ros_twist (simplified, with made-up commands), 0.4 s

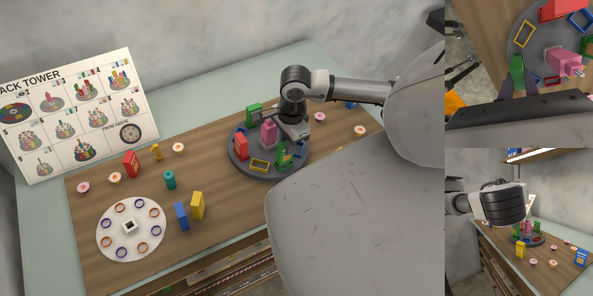R 554 -68 122, 0 0 -100, 100 0 0, 21. Base. Camera 82 297 862, 58 -22 -78, -42 -91 -6

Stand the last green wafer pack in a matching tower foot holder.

twist: {linear: {x: 0.002, y: -0.001, z: -0.034}, angular: {x: 0.00, y: 0.00, z: 0.02}}
gripper: {position: 0.016}
cmd_vel: {linear: {x: 0.000, y: 0.000}, angular: {z: 0.000}}
